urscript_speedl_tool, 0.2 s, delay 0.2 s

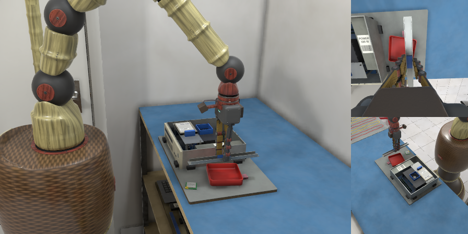R 162 563 1044, 0 100 1, 24 1 -97, 20. Camera 686, 0 39 92, 100 -1 0

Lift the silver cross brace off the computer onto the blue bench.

speedl(in_tool([-0.011, 0.195, 0.109, 0.00, 0.00, 0.00]), a=5)
rq_move(233)
